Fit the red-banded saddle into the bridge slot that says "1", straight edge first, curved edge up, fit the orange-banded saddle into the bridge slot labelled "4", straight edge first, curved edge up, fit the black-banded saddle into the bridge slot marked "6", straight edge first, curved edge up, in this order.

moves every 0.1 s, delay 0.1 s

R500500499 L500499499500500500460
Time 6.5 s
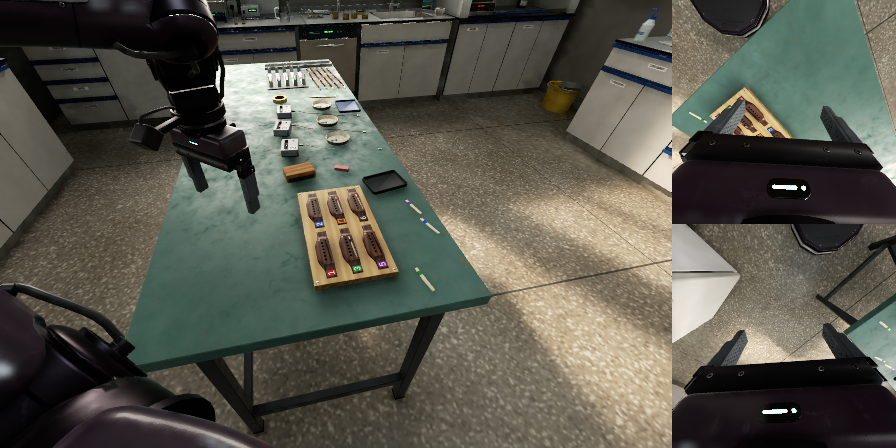C544 R624571270500600500412500548110e602495197 L454578348500600500412500548110e410498286

L501500501502500499460
L502502503506499497460
R499499498 L504504506511498494500
L505506510515497493500
L507508514519496491460
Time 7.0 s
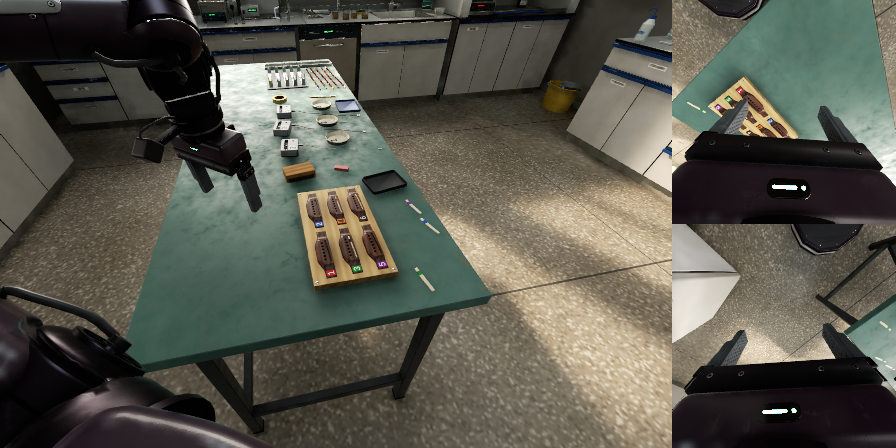C544 R624571270500600500412500548110e601495197 L456579351506599512411500546095e405502285

L509509516521495490460
L512509518522495490460
L513510519523495491460e482527493
L514511519523494492468e487520495
L514511520523494492500e491516499
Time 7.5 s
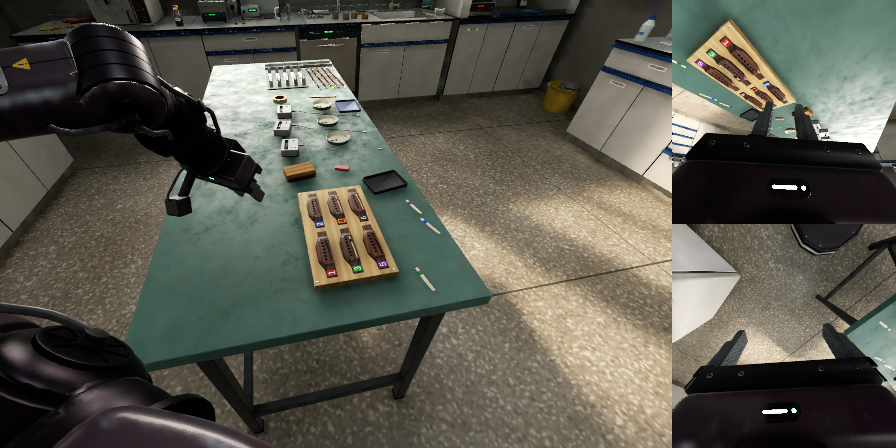C544 R624571270500600500412500548110e602495197 L462585361519584551407498537023e391519280

L515512522523494492500
L516514524524493492500
L518516526523492493500
L521517529522491494500
L519516527518491496500
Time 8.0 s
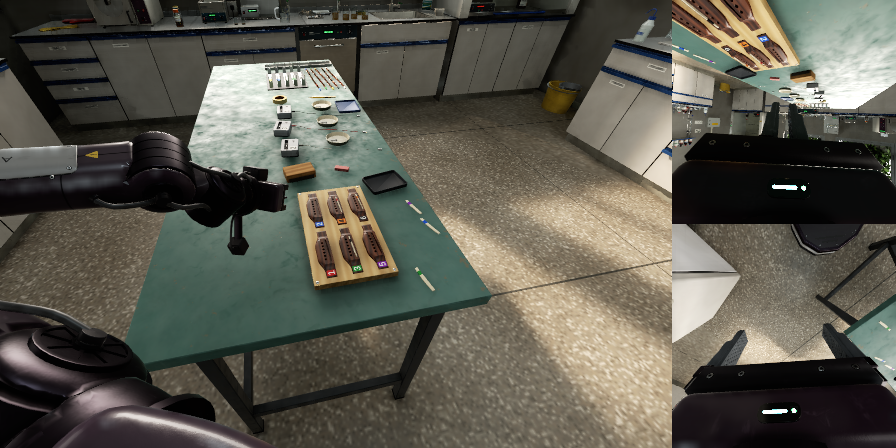C544 R624571270500600500412500548110e602495198 L472593375520551583403499524013e389531287

L514514521512492498500
L512512518509493499500
L511511517508494499500
L513514520506493500500
L518518528502490500500e536568523
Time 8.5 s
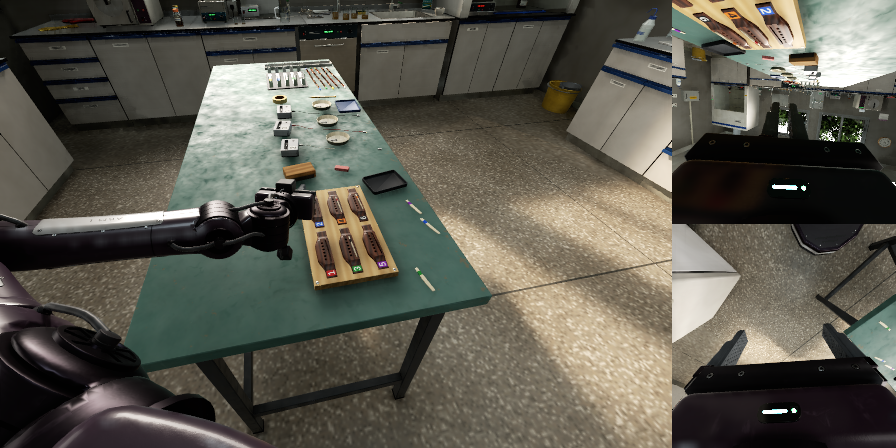C544 R624571270500600500412500548110e602495197 L480600387509533594400500509013e393559300

L526523533497489501500e549560527
R501500500 L531523534491489501500e556555522
L530523531485489500500
L524520525480490498500
L518519519478492497500
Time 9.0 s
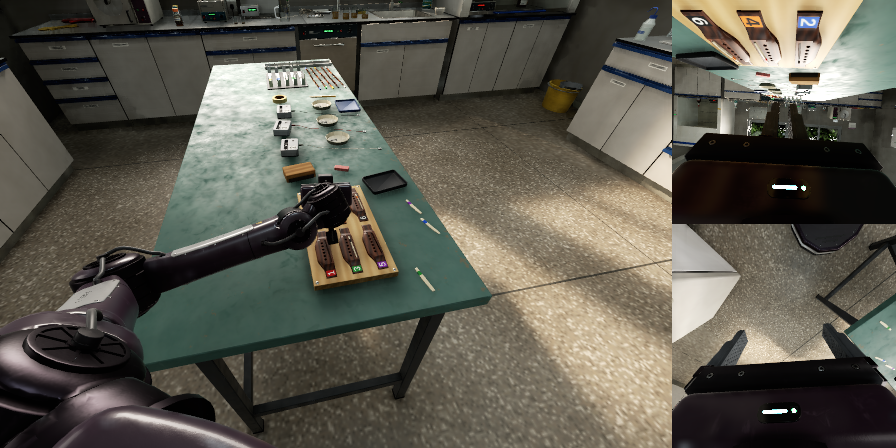C544 R624571270500600500412500548110e601495197 L494612404489548587401499489013e419592311

L514520515477493496500
L512519512477494496500
L510518508479495495500
L507515504482496495500
L503512500486497496500
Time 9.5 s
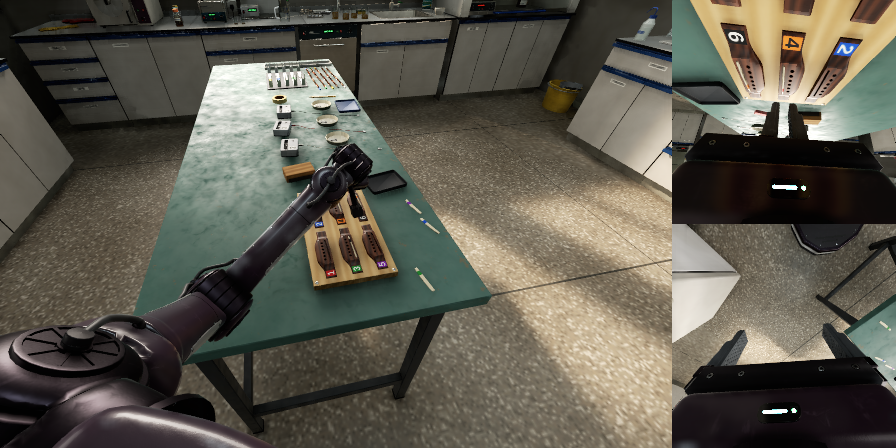C544 R623571270500600500412500548110e601495197 L502623412486580558403500477013e452605312

L500507498491498498500
L499502499
hold
hold
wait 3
L498499498
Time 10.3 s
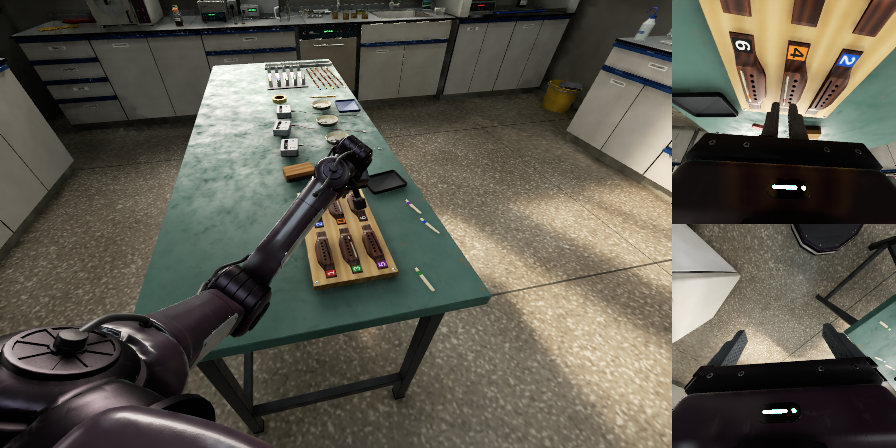C544 R623571270500600500412500548110e601495197 L503625412487586549403500475013e460603313

hold
L498499499
hold
hold
L499503500
L499508501500501499500
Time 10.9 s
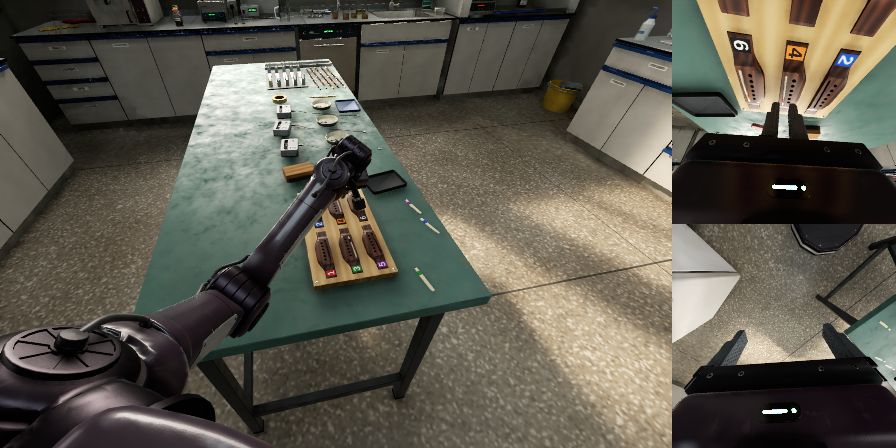C544 R623571270500600500412500548110e601495197 L502625412487586549403500475013e460603313

L499511500
L499510500
L499508500
L499506499
L500505499
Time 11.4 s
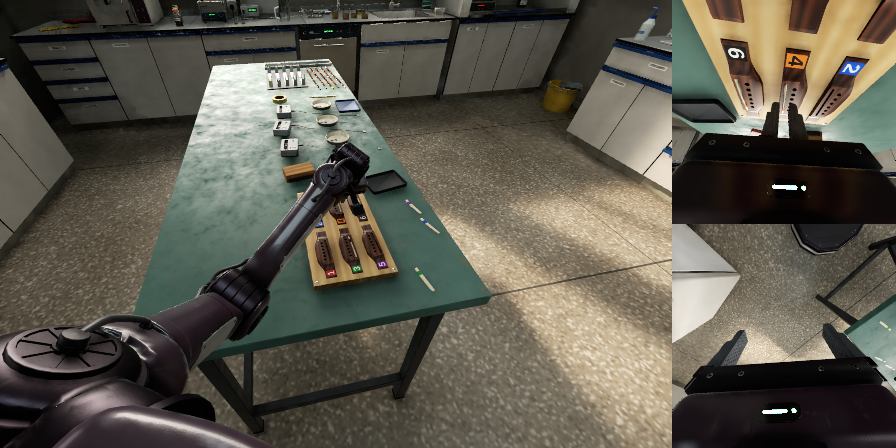C544 R623571270500600500412500548110e601495197 L502631412488587549403500475013e460604312

L500503499
L499501499499500500500
hold
hold
hold
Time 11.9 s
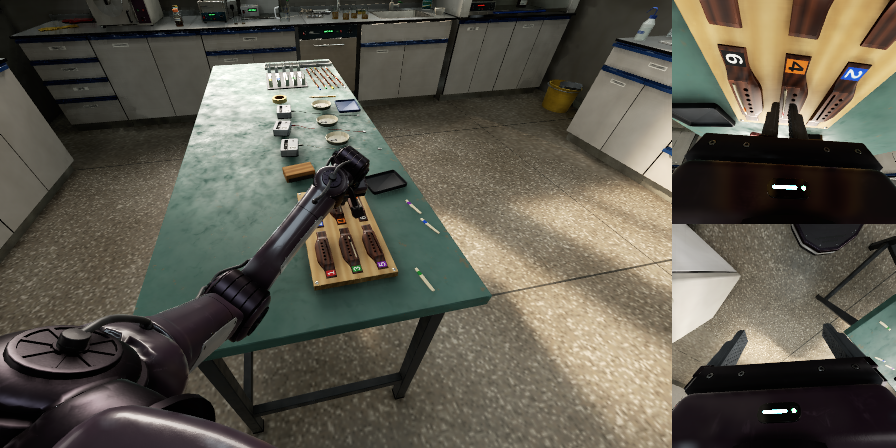C544 R623571270500600500412500548110e601495197 L502632412488587548403500475013e460605312

L499499499500500500488
hold
hold
hold
L499500499
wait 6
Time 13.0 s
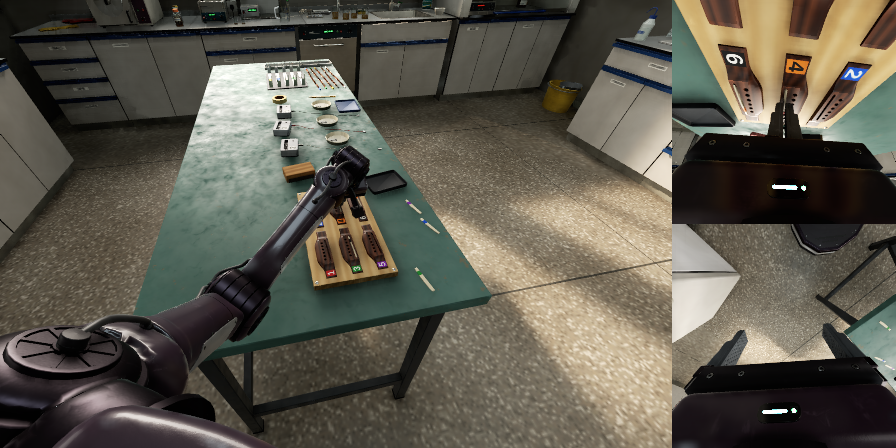C544 R623571270500600500412500548110e601495197 L502632413488587548403500475002e460605312

hold
hold
L499501499
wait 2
L499498499
L499496499
L499493499
L499490498
L499490492501500500500
L497490485
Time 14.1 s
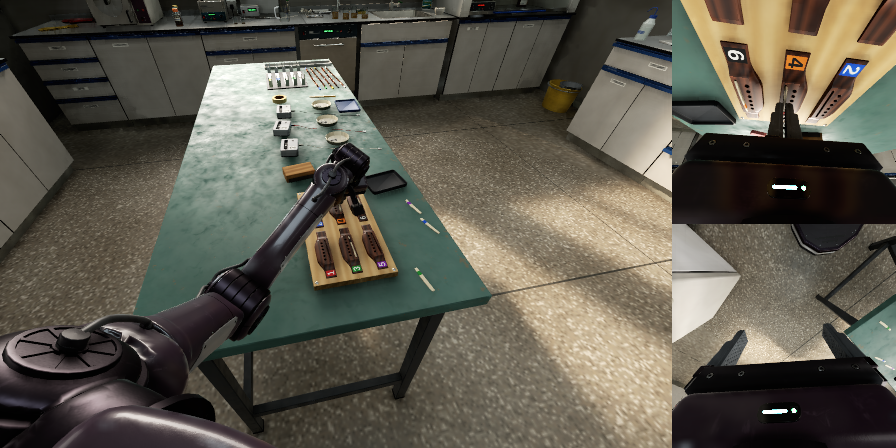C544 R623571270500600500412500548110e601495196 L502630412488587548403500475002e460604312

L495493475501500500500
L494494466502500500500
L493496458
L492497454501499501500
L492499454502499501500
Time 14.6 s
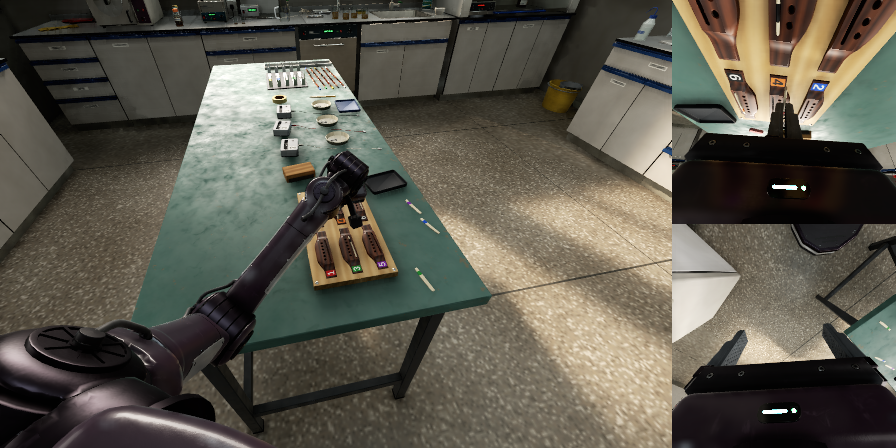C544 R623571270500600500412500548110e601495197 L500626397488585551403501476002e453612304

L492501454
L493502457501500500500
L494503462501500500500
L495505471501500501500
L496506480
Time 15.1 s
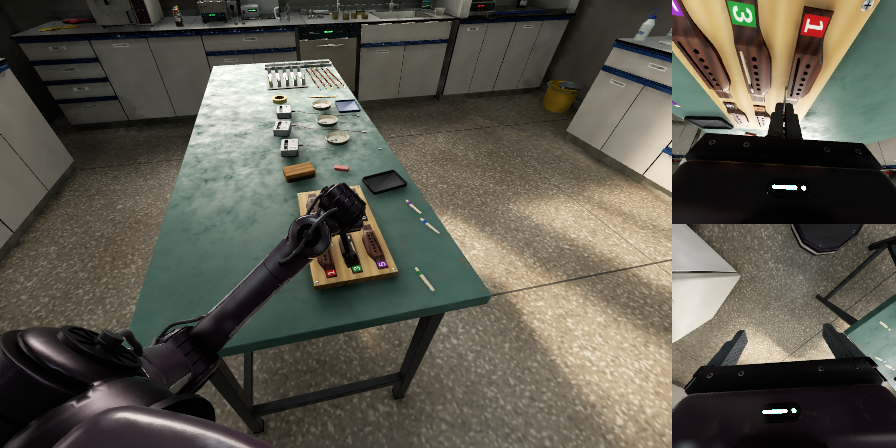C544 R623571270500600500412500548110e601495197 L497627374487584553403501475002e439617293

L497506490
L499505496
hold
hold
hold
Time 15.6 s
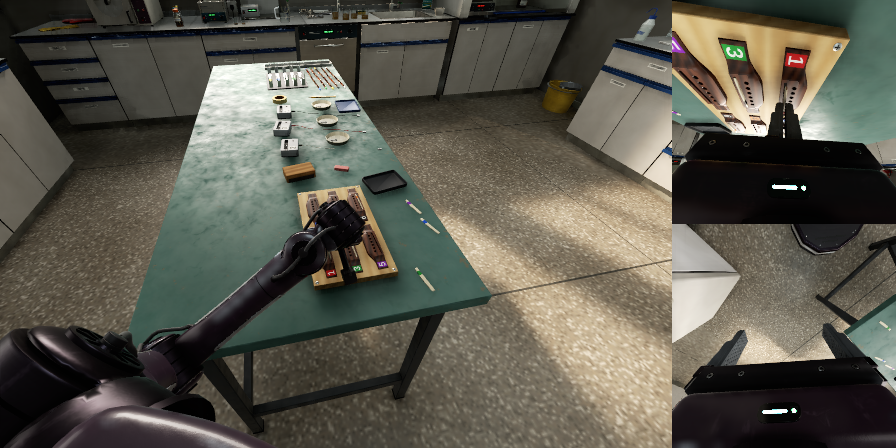C544 R624571270500600500412500548110e601495197 L496630368487583554403500475002e435617290

L499502500
L499505500
L500504500
hold
L501500500
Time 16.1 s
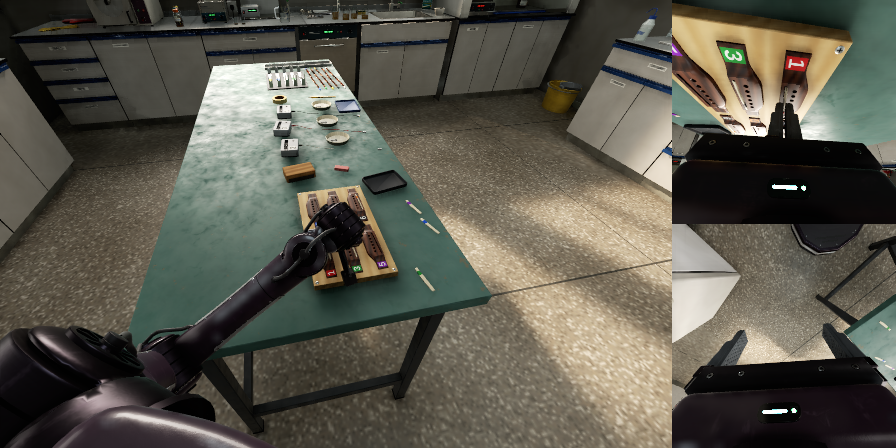C544 R624571270500600500412500548110e601495197 L496631369486583554403500475002e434617290

L501501500
L500501499500499500500
L499501498499499499500
L499502497498500499500
L500502497497500499500
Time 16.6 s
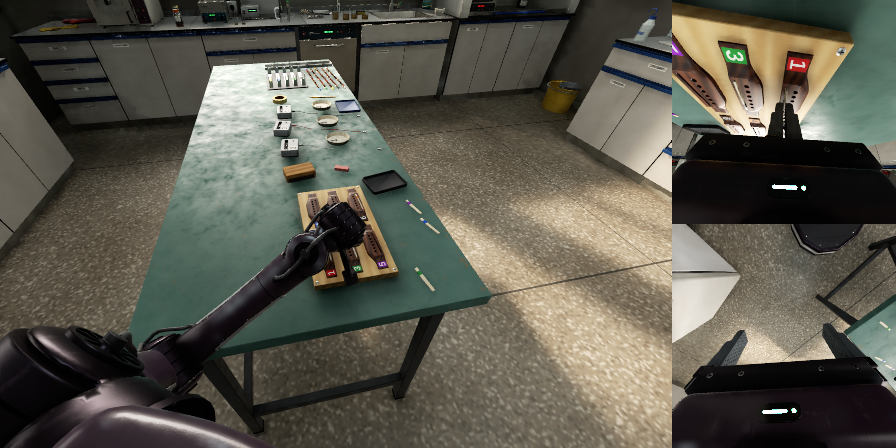C544 R624571270500600500412500548110e601495197 L496631369487584553403501474002e435617290

L500501499497501499500
L500501499496501499500
L499502500
hold
L499501500
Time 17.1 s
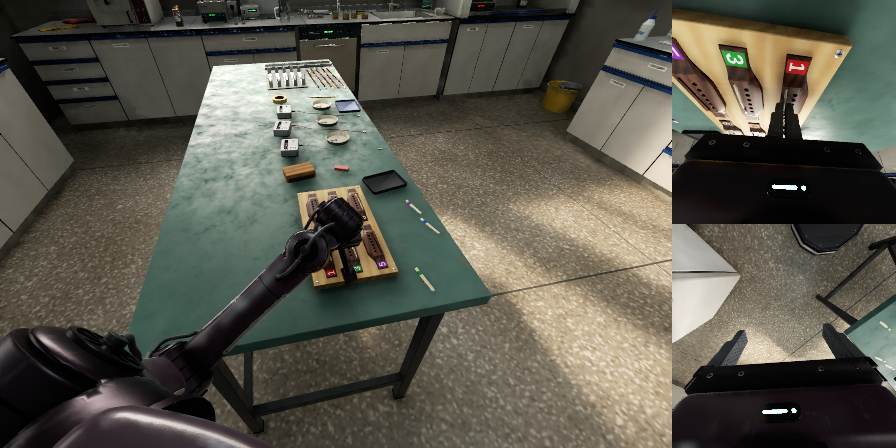C544 R624571270500600500412500548110e601495197 L496632368488587548403500475002e438620288

hold
hold
L499501500500500500510
hold
hold
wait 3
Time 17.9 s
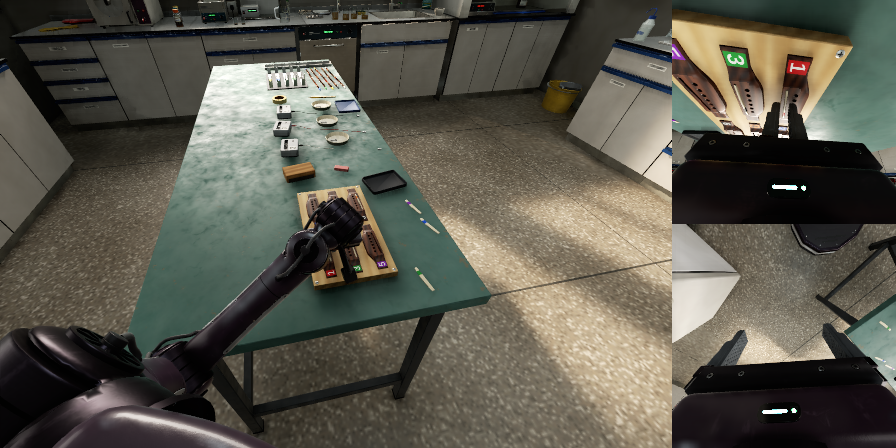C544 R624571270500600500412500548110e601495197 L496633368488587548403500475012e438620288

L498498499
L498494499
L501490503499500500500
L504489509498500500500
L507491517497500499500
L511493525496500499500
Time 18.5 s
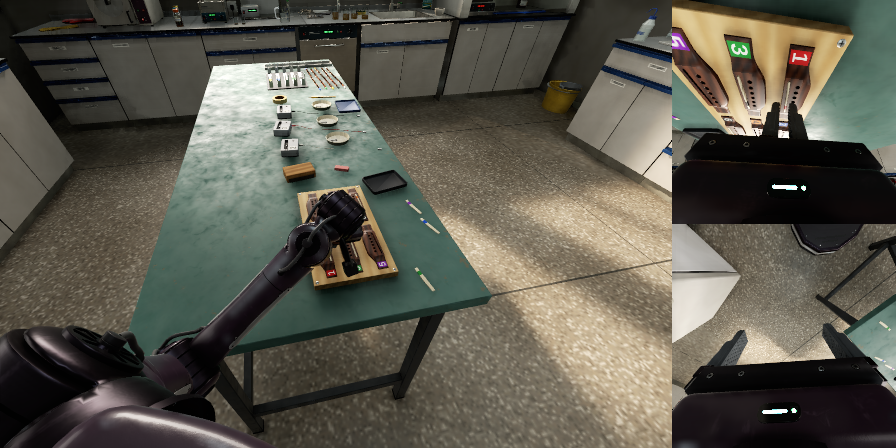C544 R624571270500600500412500548110e601495197 L497629370488587547403500475012e442619290

L514495532496500499500
L516496537495500498500
L518497539494500498500
L518498540495500498500
L518499540495500498500
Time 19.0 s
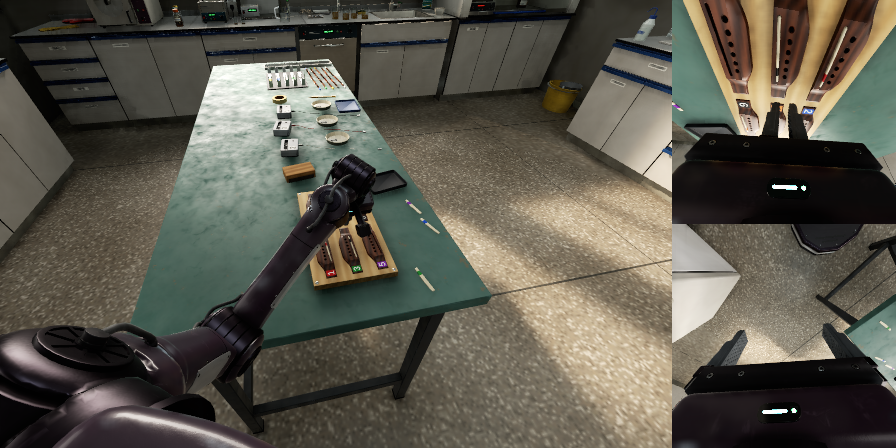C544 R623571270500600500412500548110e601495197 L505627388490592538403500475012e459613302

L518501540495500498500
L516502538495500498500
L515504535495500498500
L512505528497500499500
L508506520498500499500
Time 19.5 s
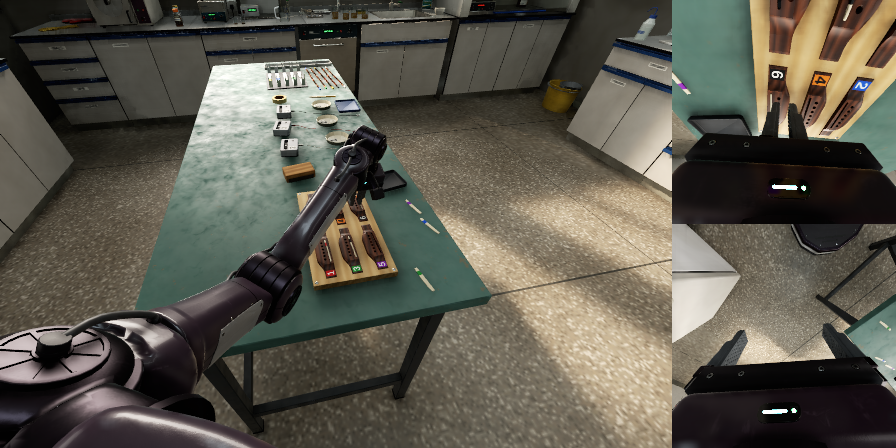C544 R623571270500600500412500548110e601495196 L515629410493596527403500475012e475594317

L503507511
L500506503
L498506499
L498504499
hold
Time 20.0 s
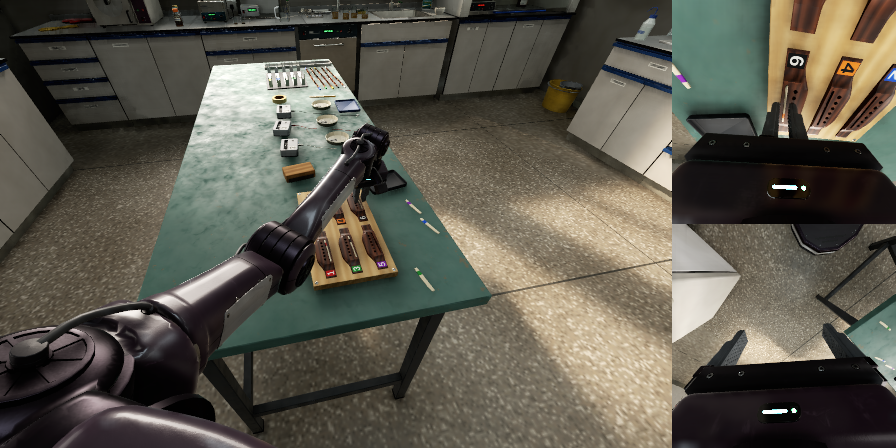C544 R623571270500600500412500548110e601495196 L517632416493597525403500475012e479585321

L499501499
hold
hold
hold
L499500499500500500488
hold
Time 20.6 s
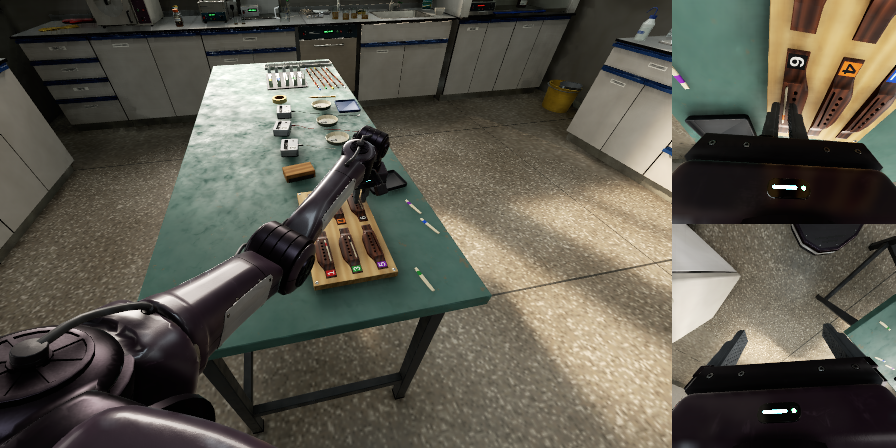C544 R623571270500600500412500548110e601495197 L518633416493596525403500475012e479585321

hold
hold
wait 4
L499498499
L499496499
L499492498
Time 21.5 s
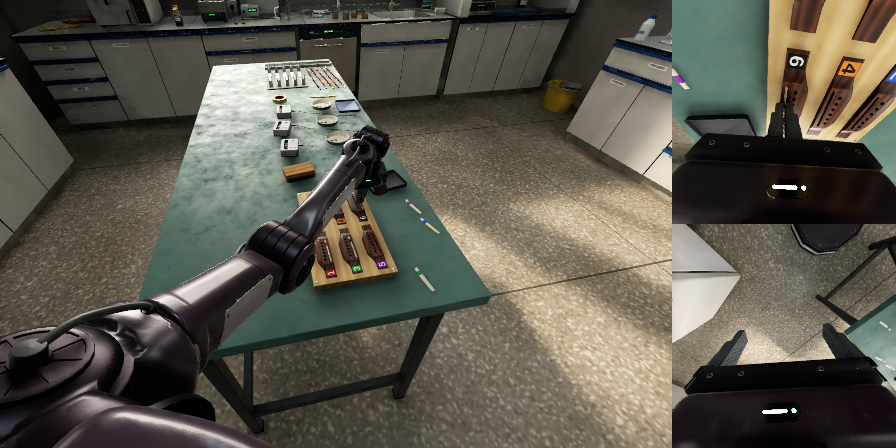C544 R623571270500600500412500548110e601495197 L517633416493597525403500475002e479585321

L498489498
L493488497
L485488496502500500500
L474492495503500500500
L464497494504500501500
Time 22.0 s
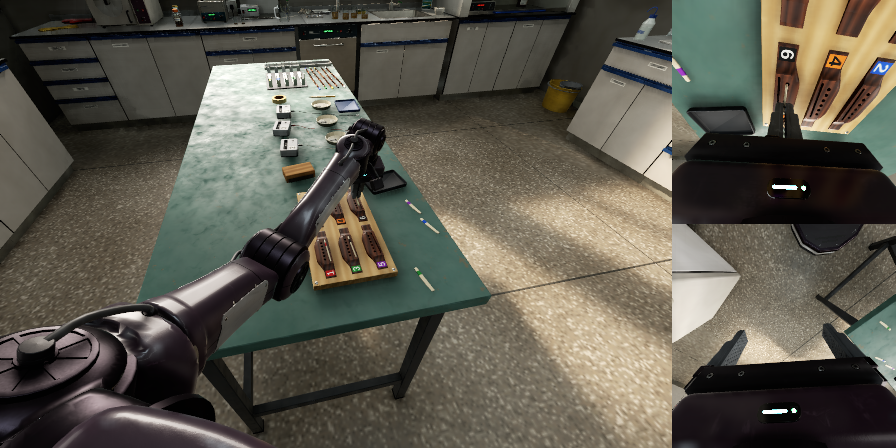C544 R623571270500600500412500548110e601495196 L513628415493596528403501475002e476588320

L469502494503500501500
L479506496502500501500
L490507498
L497506499
hold
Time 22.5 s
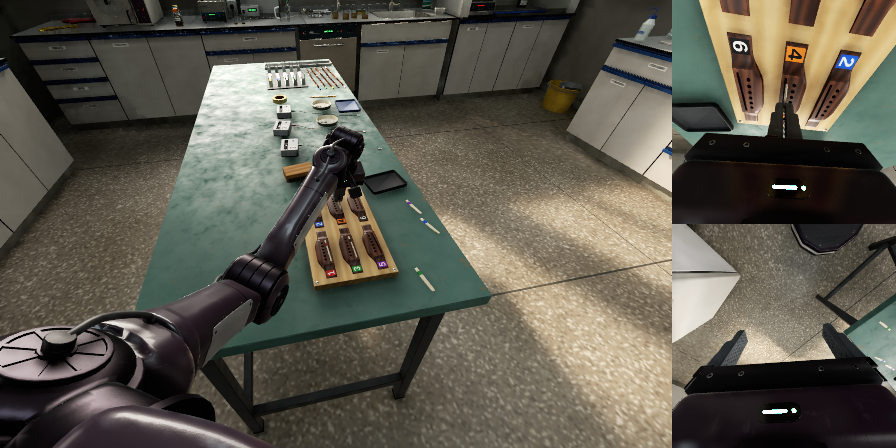C544 R623571270500600500412500548110e601495197 L502630413492595531403500475002e468599316

L499500498
hold
L499499499
hold
L500501499501500500500
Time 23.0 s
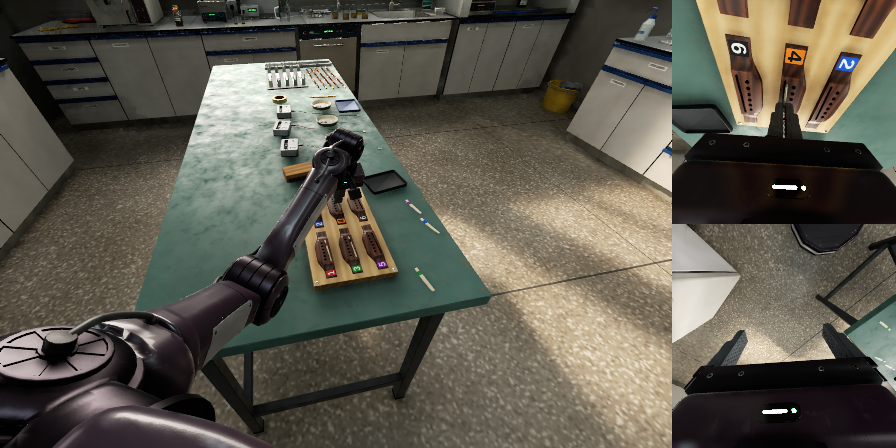C544 R623571270500600500412500548110e601495196 L502630413492595531403500475002e468599316

L499503499
L499503499
L500501500
L501501499
L501501499
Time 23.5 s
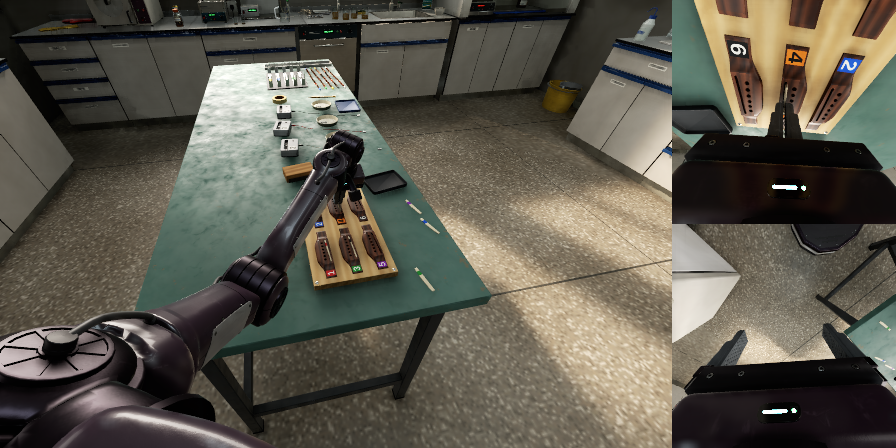C544 R623571270500600500412500548110e601495197 L502631413492594532403500475002e468599316

L500501498
L499500497499500499500
L499500497498500499500
L499500497497500499500
L499501499496501499500
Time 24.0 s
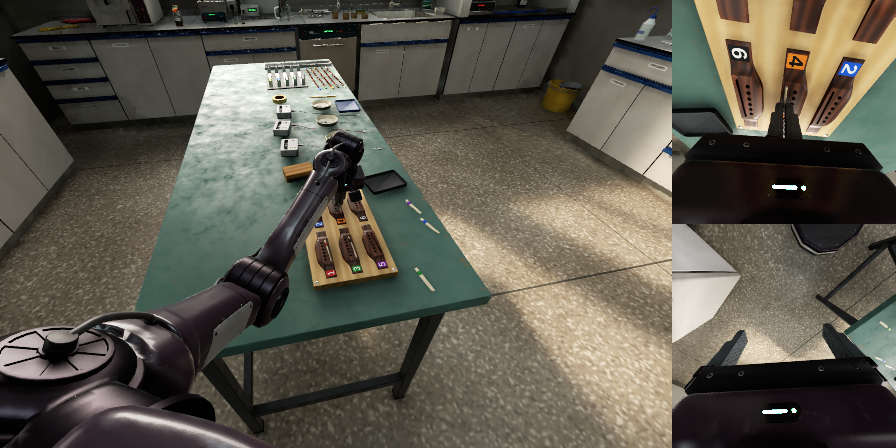C544 R623571270500600500412500548110e601495196 L502632413493595530403501475002e468599315

L499501499496501499500
L499501499
L499502500499500500500
hold
hold
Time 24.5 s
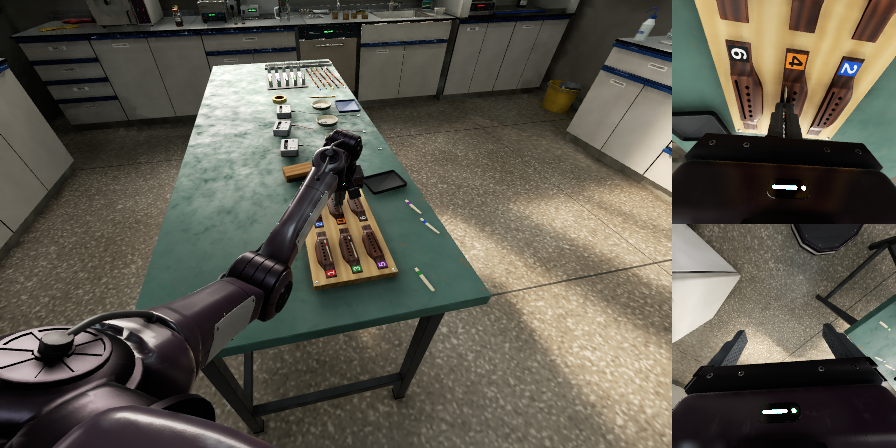C544 R623571270500600500412500548110e601495197 L502633413494596526403500475002e470597317

hold
L499501499500500500510
hold
hold
hold
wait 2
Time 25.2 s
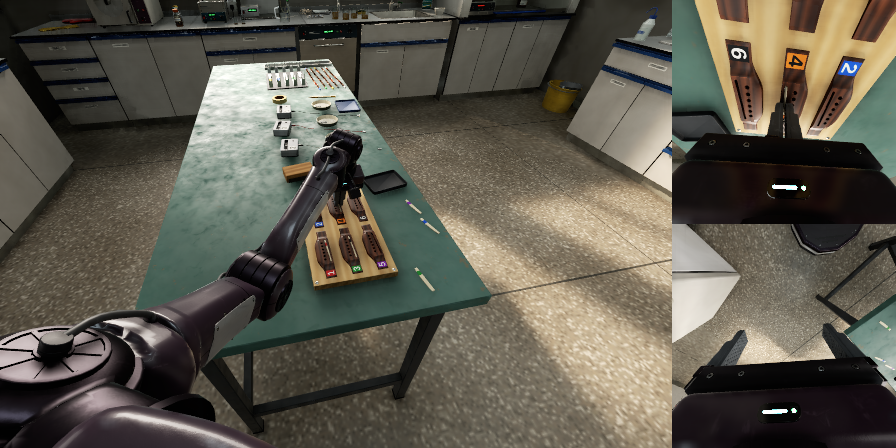C544 R623571270500600500412500548110e601495197 L502633413494596526403500475008e470597317

L498498499
L498494499
L499489496
L501488490501500500500
L503490481
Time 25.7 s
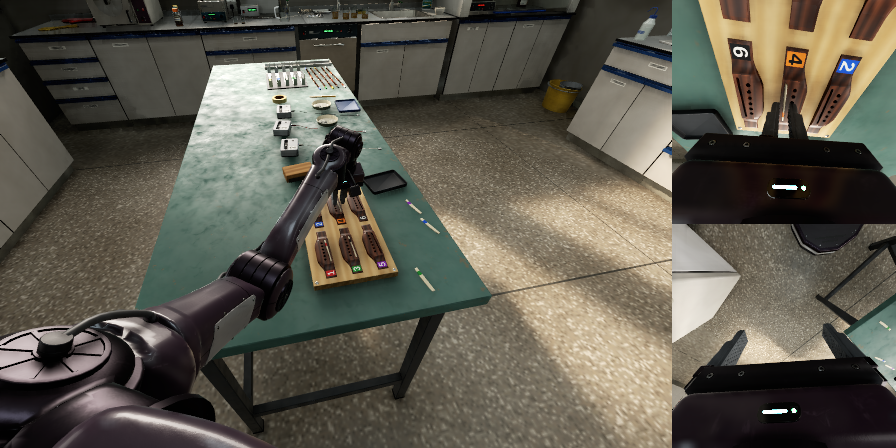C544 R623571270500600500412500548110e601495196 L502631412494596526403500475012e470597316

L505492471502500500500
L507495463
L508497458502500501500
L508498456502500501500
L508500455502499501500e493519477
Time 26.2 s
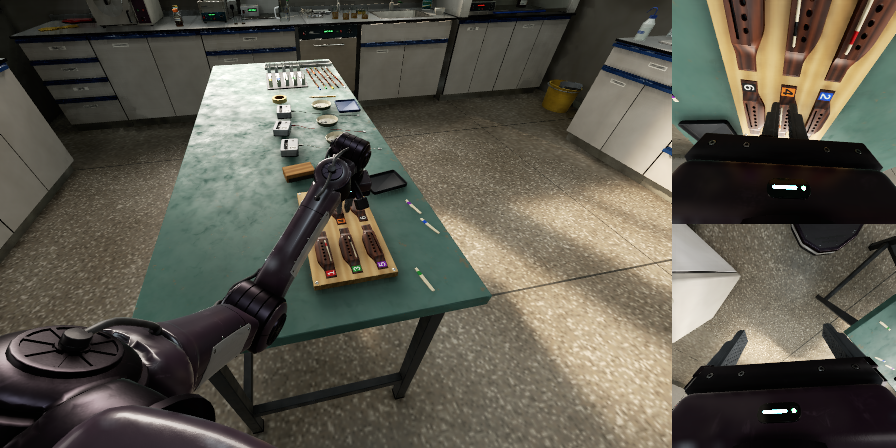C544 R623571270500600500412500548110e601495197 L506627396493595529403501476012e466608307

L508502458e493516479
L507504461501500501500e491514482
L506507469501500501500
L504509478501500500500
L501508487
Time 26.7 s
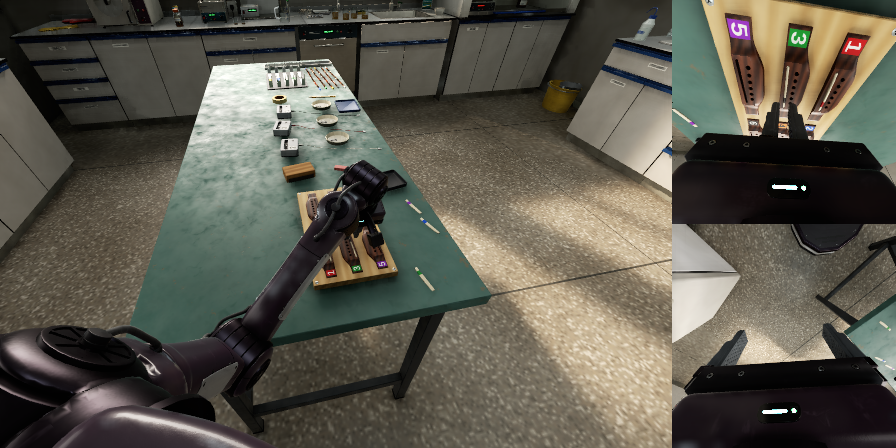C544 R623571270500600500412500548110e601495197 L510629375492594533403500475012e461617296

L500507495
L499506499500500500500
L499505500
hold
L499500499
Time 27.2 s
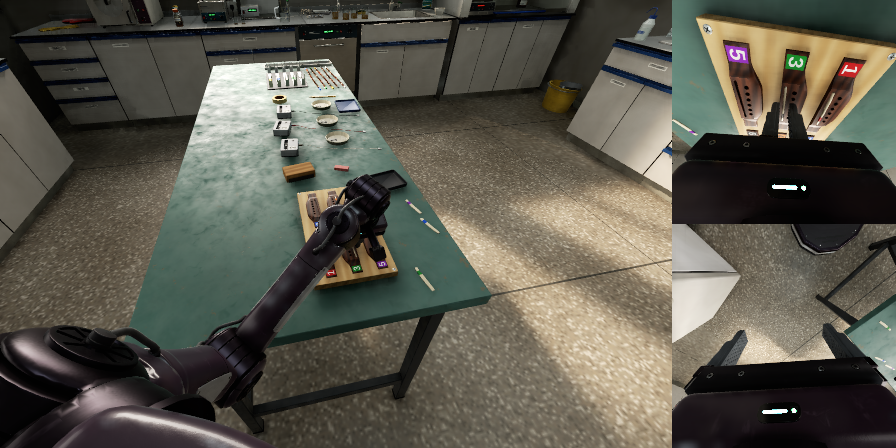C544 R623571270500600500412500548110e601495197 L511633372492594533403500475012e459619293

hold
hold
L499500499500500500488
hold
hold
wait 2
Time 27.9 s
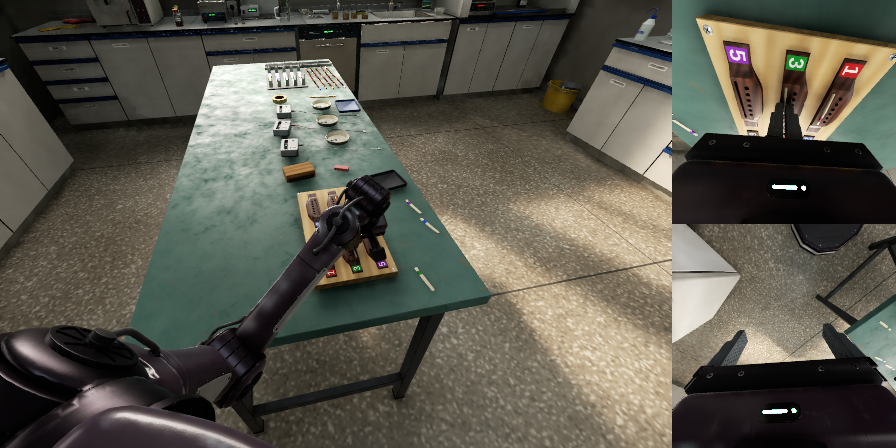C544 R623571270500600500412500548110e601495197 L511633372492594533403500475002e459619293

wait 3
L499498500
L499496499
L499492499
L499490501
L500490506
L501491514501500500500
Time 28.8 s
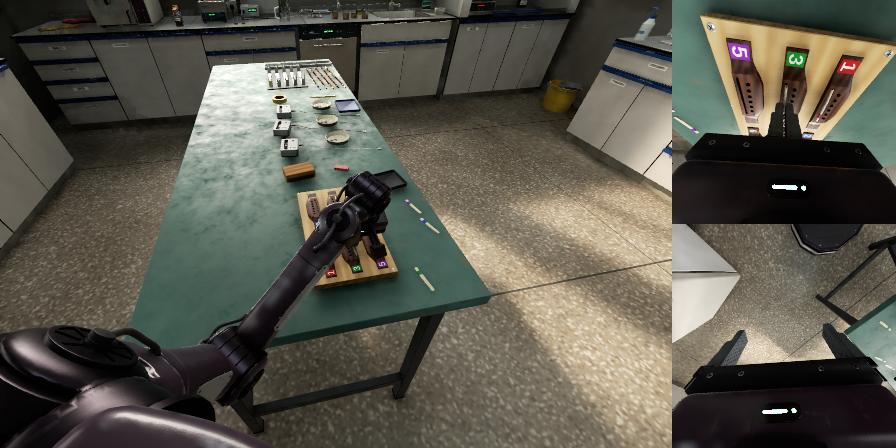C544 R623571270500600500412500548110e601495197 L511630372492594533403500475002e459618294

L502493525
L504494534502500500500
L505495540502500500500
L505497544503500501500
L505498546
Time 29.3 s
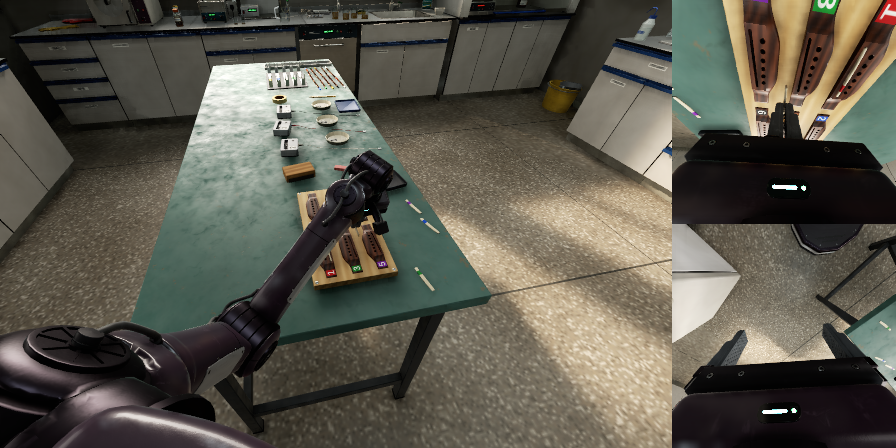C544 R623571270500600500412500548110e601495197 L513627387491593535403500475002e465612304

L505499546503500500500
L505500542
L504502537503500500500
L503503528
L502504519502501500500
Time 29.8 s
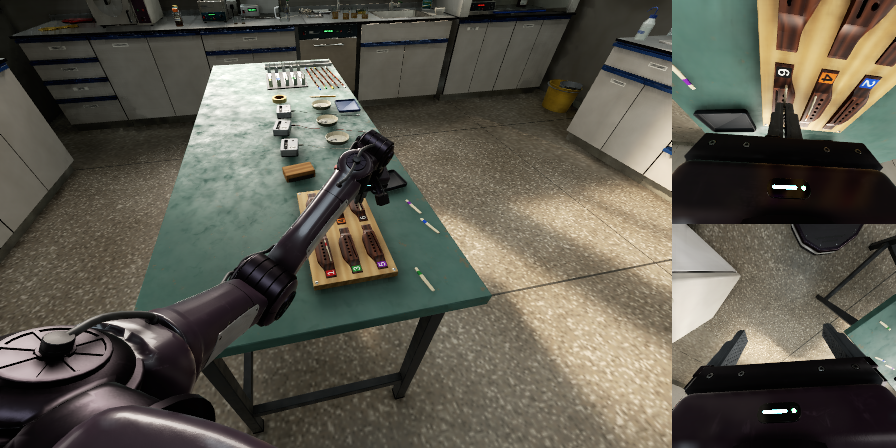C544 R623571270500600500412500548110e601495196 L516627411490592538403500474002e472597316

L501505509
L499505502
hold
hold
hold
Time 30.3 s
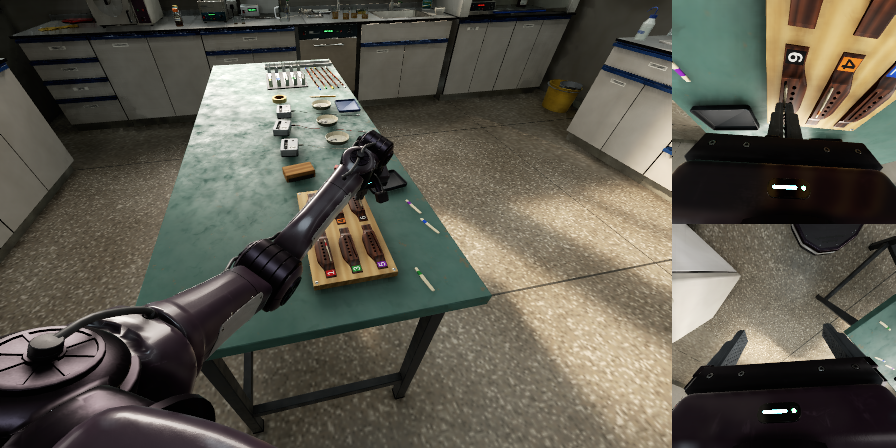C544 R623571270500600500412500548110e601495196 L517630416490591540403500475002e473593319

L499502499
L500503499
L500502499
L500501499
L501501499
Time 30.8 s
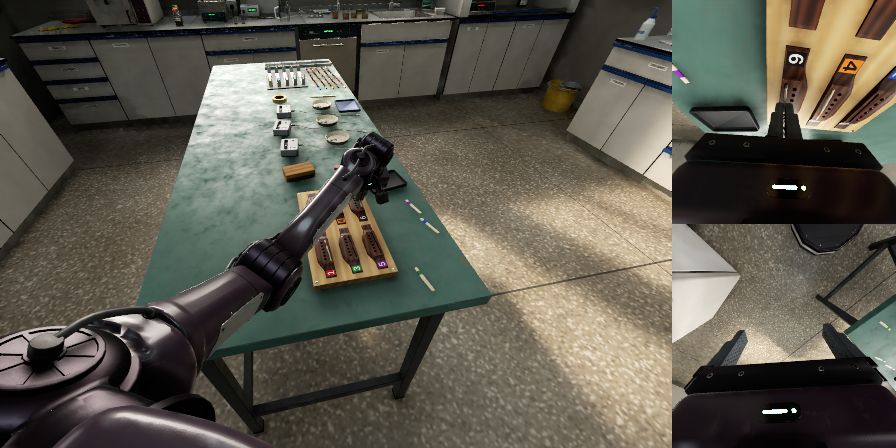C544 R623571270500600500412500548110e601495197 L517631416490591540403500475002e474593319

L501501499500499500500
L499501498
L499500497499499499500
L499500497498500499500
L500500497497501499500
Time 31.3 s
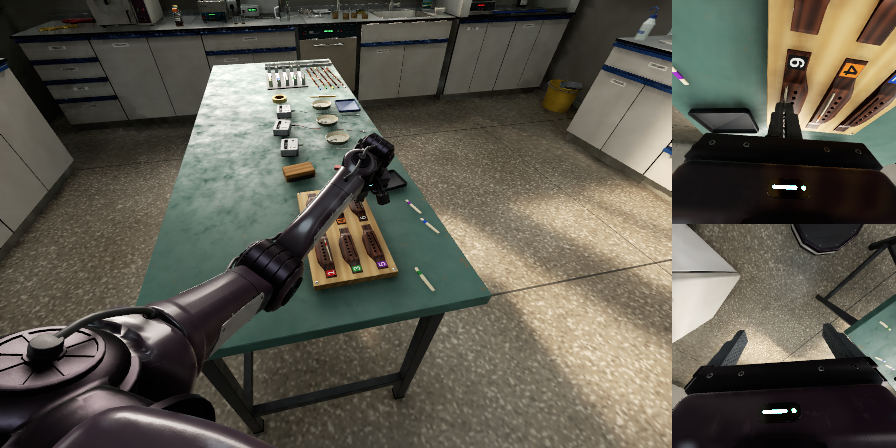C544 R623571270500600500412500548110e601495196 L517632416490592538403500474002e474593318

L499501498497501499500
L499501499496501499500
L499501499
L499501499
L499501499500499500500
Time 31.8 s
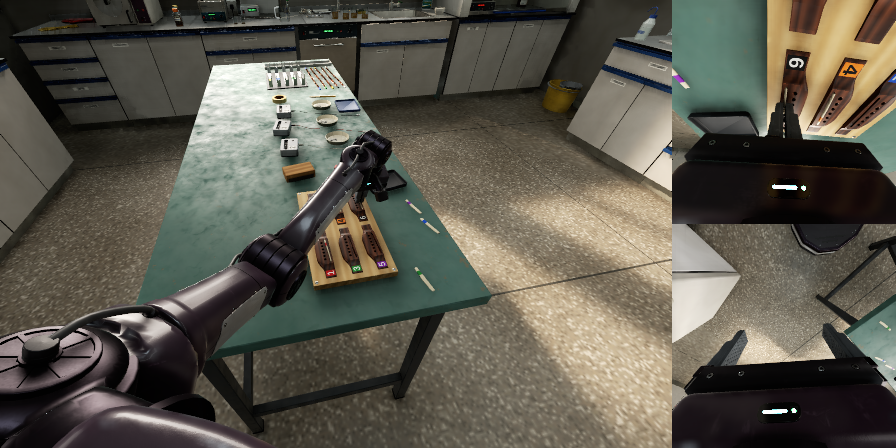C544 R623571270500600500412500548110e601495196 L517633416492594534403500475002e476591319

hold
hold
L499501499500500499518
hold
hold
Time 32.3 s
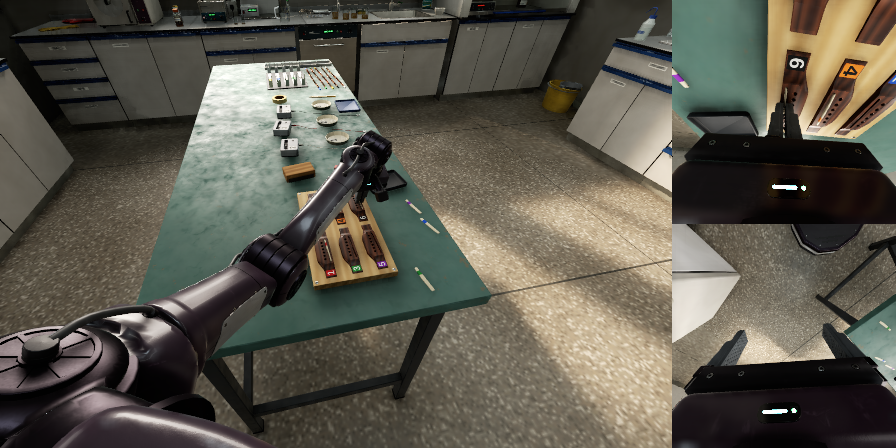C544 R623571270500600500412500548110e601495197 L517633416492594534403501475002e476591320

hold
hold
hold
L497500499
L497495499
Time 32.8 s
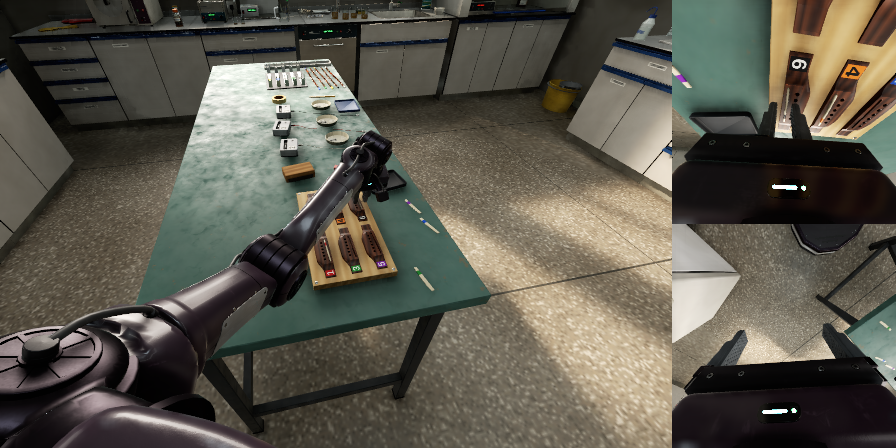C544 R623571270500600500412500548110e601495197 L518633416492594534403501475020e476591319

L497489499
L498483498
L498480495
L496474491
L493469486
